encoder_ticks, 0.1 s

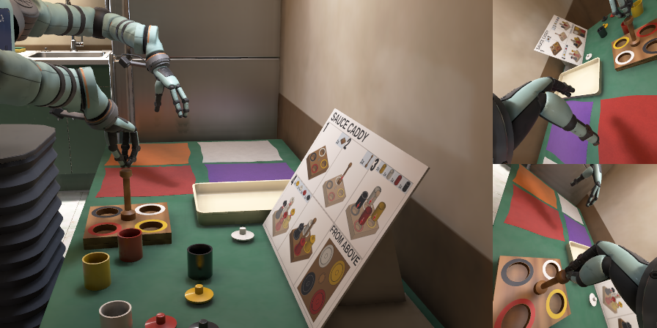R joints 57 72 -74 135 56 -48 52, 363 -127 155, 5 7 -100, 62 78 9, 0, tips 12 35 103, 18 42 105, 3 41 104. L joints 59 73 -61 122 84 -57 36, 439 173 201, 0 0 -100, -70 72 0, 81, tips 13 10 103, 18 -89 104, 3 -89 105. Torso joints 310. Base. Camera 531 -1219 483, 8 95 -29, 100 -8 1
2692,2863,1208,3581,2680,1502,2640,0,12,35,103,18,42,105,3,41,104,2714,2873,1357,3433,3007,1398,2458,81,13,10,103,18,-89,104,3,-89,105,310,0,0,2048

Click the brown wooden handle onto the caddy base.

2686,2858,1207,3574,2672,1505,2638,0,13,38,103,18,40,105,4,41,104,2714,2873,1357,3433,3007,1398,2458,81,13,10,103,18,-89,104,3,-89,105,310,0,0,2048
